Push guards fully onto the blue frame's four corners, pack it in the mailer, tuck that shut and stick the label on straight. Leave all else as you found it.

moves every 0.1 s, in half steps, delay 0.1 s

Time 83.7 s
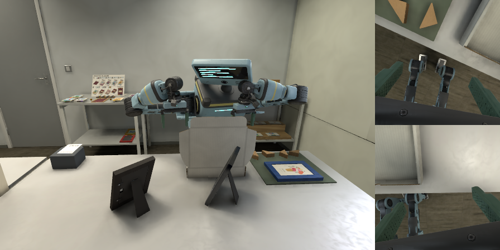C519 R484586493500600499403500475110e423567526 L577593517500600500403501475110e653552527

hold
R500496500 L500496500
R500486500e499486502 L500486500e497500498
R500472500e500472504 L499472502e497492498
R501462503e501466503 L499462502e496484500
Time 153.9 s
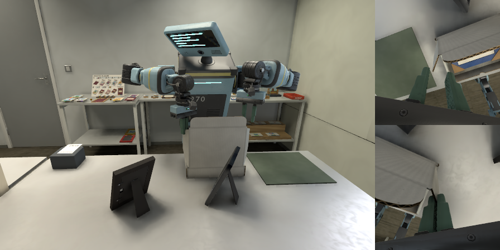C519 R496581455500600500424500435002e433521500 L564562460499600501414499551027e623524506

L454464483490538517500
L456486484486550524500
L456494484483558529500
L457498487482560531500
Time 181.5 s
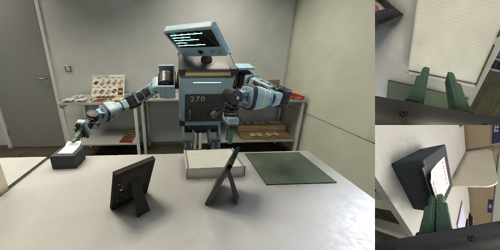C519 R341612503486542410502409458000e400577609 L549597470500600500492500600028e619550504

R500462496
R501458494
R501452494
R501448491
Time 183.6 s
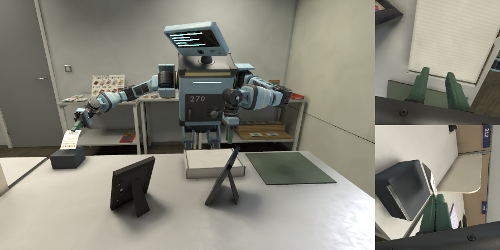C519 R350594496486541410502409458000e395562613 L549597470500600500492500600028e619550504

R575494463
R567494467e476430486
R559496474500498500500e490476490
R551496479e505530496
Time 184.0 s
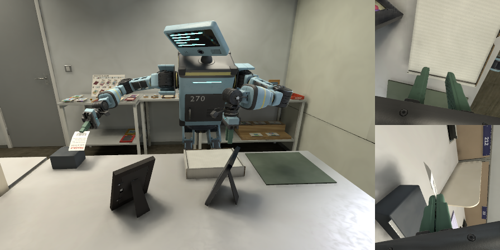C519 R365593489487542410502409458000e391550611 L549597470500600500492500600028e618550505

R546496480e513556501
R544494479e514556496
R563496474e514558487
R596496466e510554478
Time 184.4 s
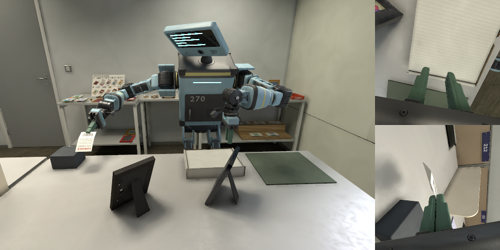C519 R376592484487542410502409458000e394563610 L549597470500600500492500600028e619550504

R622494457500498500500e499538462
R631494458e486518453
R617496466e478500446
R591496479e478488450
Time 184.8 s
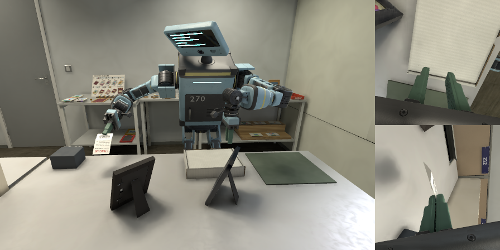C519 R403591475487542410503409458000e392568600 L549597470500600500492500600028e619550504

R571498486e474468453
R563502488e460424437
R569504489503500499500e453396413
R588506488e463388377
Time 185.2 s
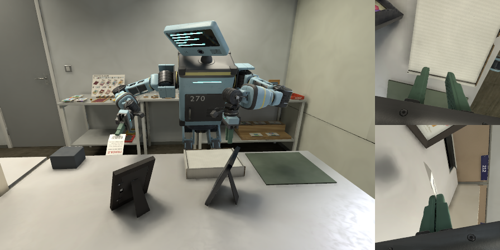C519 R418591473487542410503409458000e384554586 L549597470500600500492500600028e618550504

R595502488
R604502491e509414337
R614504495e532448329
R622508497500498500500e553484332
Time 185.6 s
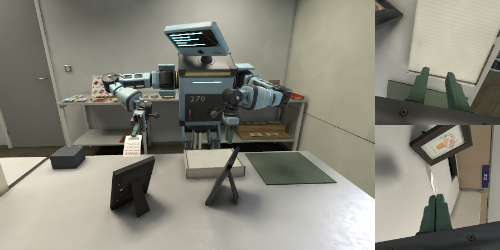C519 R441591470487541410503409458000e385537552 L549597470500600500492500600028e618550504

R632510500e570520339
R636510505e591542347
R636512512502500501500e613548357
R638510517e629544369
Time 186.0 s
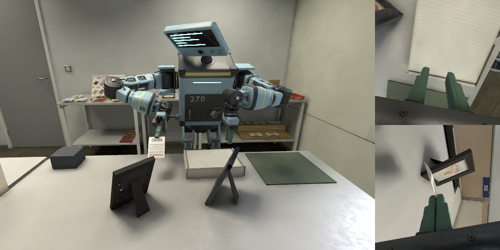C519 R470593472488541410502409458000e405544518 L549597470500600500492500600028e618550504

R634512520e639544391
R629512521500498500500e642546418
R619512523e635536439
R605512522e644482443 L500500500
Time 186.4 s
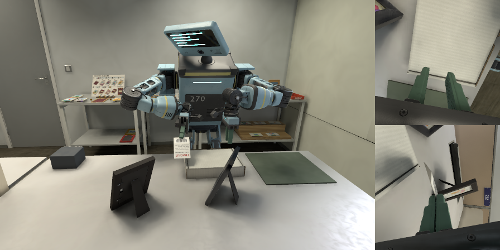C519 R498596476489542410503409458000e435553499 L549597470500600500492500600028e618550504

R604512521e670432446
R605510522499498502500e674428467
R602512524e648460491
R586510522e613486505
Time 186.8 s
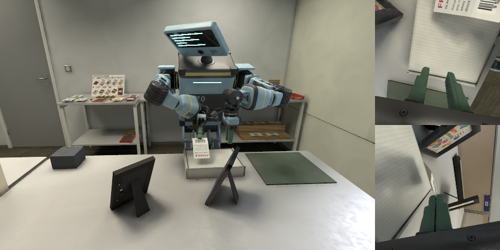C519 R521599481489541409503409459000e470541492 L549597470500600500492500600028e619550504

R562508517e574498508
R533504507
hold
hold
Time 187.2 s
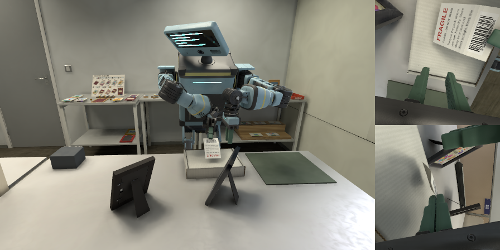C519 R529600483490541410503409458000e480541493 L549597470500600500492500600028e619550504

hold
R501508498 L492504498500500500497
R500518496 L481510496500500500493
R500528493500502500500 L468518495
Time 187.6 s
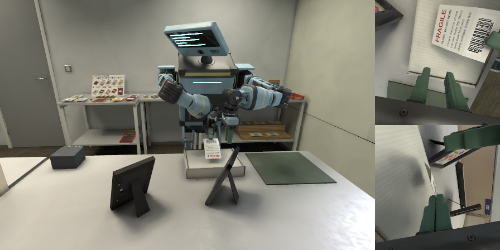C519 R529602483490542410503409458000e479542493 L547598470500600500492500600021e617550504

R500534496 L460522493500502500496
R500534504 L456524493e459504490
R500528512 L456524493500500500496
R499526513 L457524494
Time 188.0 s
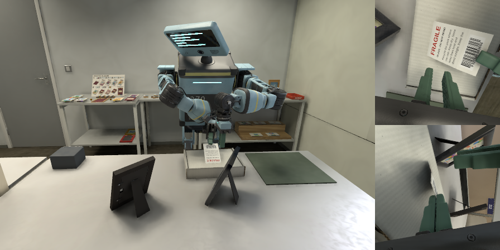C519 R529608483489541410503409458000e481547494 L538602468500600500493500600013e608552502

R499526513 L462530494
R500526512 L473536494
R499526509 L485544498
R500520504 L494550499
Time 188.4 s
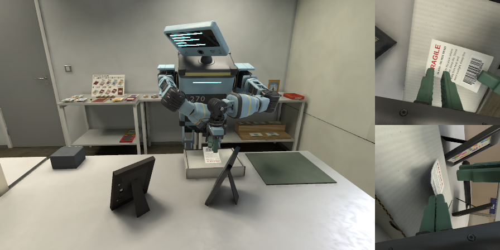C519 R529614486489541410503409458000e482552495 L532610467500600500493500600013e602556502

R501512503 L498550499
R499506502 L500544500
L499530502
L500518500
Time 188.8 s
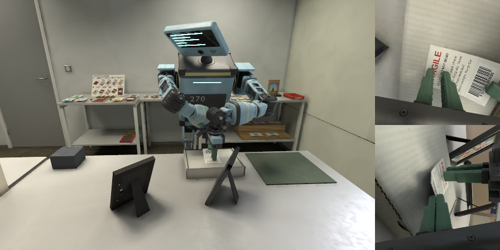C519 R529616486489542410503409458000e483553496 L532620467500600500492500600013e601561503

L500510500
hold
hold
hold
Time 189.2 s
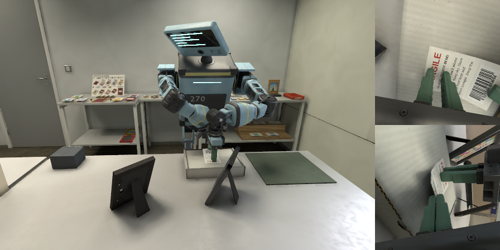C519 R529616486489541410503409458000e483553496 L532620467500600500492500600013e600561503

R500500500500500500512
hold
R500498500
hold
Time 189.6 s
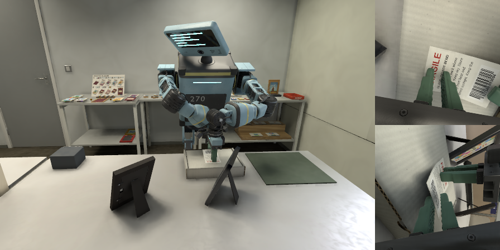C519 R529616486489541410503409458012e483553496 L532620467500600500492500600013e600561503

hold
hold
R498500503501498498500
R496498511502492497500
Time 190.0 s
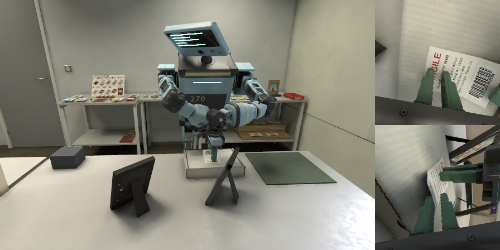C519 R529616487490542410503409458012e482553495 L532620467500600500492500600013e600561503

R492496518501484494500e489486496
R488496525500478488500e485480494
R475492523501472487503 L500502500
R456486512505470484500 L500494500
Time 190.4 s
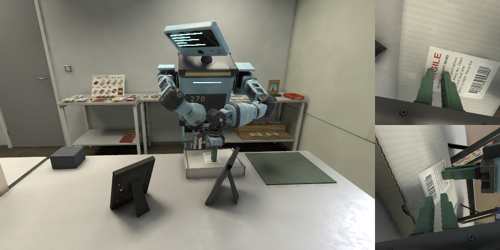C519 R526614491507542410503409458012e478549494 L532620467500600500492500600013e600561503

R443482502509472484509 L502486501
R445482496508476486500 L501482503
R449484491506480490500 L499482506
R449486489508482491500e385464512 L500484507
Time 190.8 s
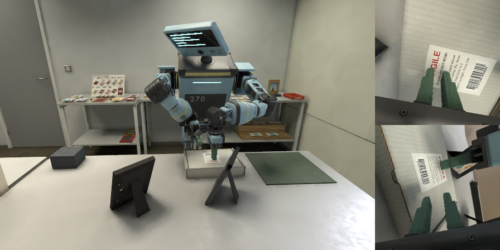C519 R514611491529545415502411454021e460537492 L532617468500600500493500600013e601560502

R449486489509482489506e341488531 L500486512500500500507
R446484489507480488500e317500556 L498492520e508492498
R448484490506480490500e323500578 L496496528
R449482489506480490500e339496598 L499496530
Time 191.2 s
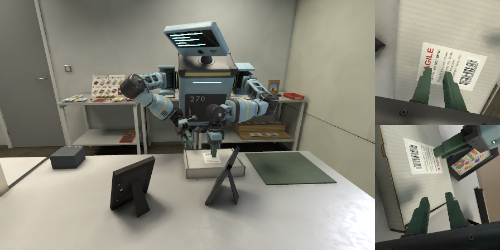C519 R502607488544547423503414449027e423535503 L531615472500600500493500600020e603558502

R450482487505480487503e356494613 L499500534500500500507
R447482488507480488500e372494625 L497504545
R459486495505484491500e415498599 L497510542
R480492498 L499520525
